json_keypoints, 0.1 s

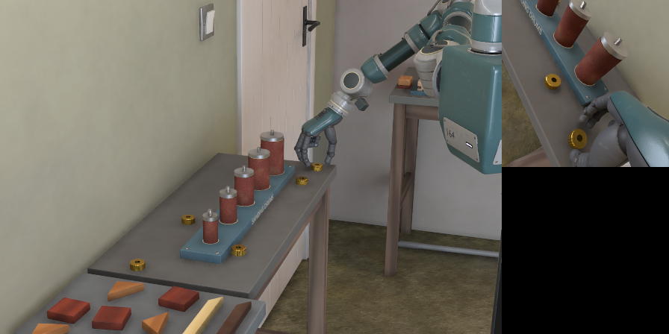R 202 -543 27, 0 0 -100, 100 -4 0, 40, tips 15 19 124, 23 75 125, 7 74 125, -10 40 66, -21 39 60. Base. Camera 896 1414 752, -24 -91 -34, -97 25 0
{"arm": {"points": [202.0, -543.3, 146.8, 172.1, -541.6, 26.9, 231.9, -543.9, 26.8], "thumb": [15.3, 19.5, 124.1], "index": [23.3, 74.5, 125.3], "middle": [6.5, 74.0, 125.1], "ring": [-9.9, 40.0, 66.4], "little": [-21.3, 39.1, 60.1]}, "base": [0.0, 0.0, 0.000]}

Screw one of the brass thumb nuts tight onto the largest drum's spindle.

{"arm": {"points": [201.4, -543.0, 138.9, 175.1, -541.7, 18.9, 227.9, -543.7, 19.0], "thumb": [15.3, 22.5, 124.1], "index": [23.3, 69.8, 125.3], "middle": [6.6, 70.1, 125.0], "ring": [-10.0, 40.0, 66.5], "little": [-21.1, 39.1, 60.2]}, "base": [0.1, 0.1, 0.000]}
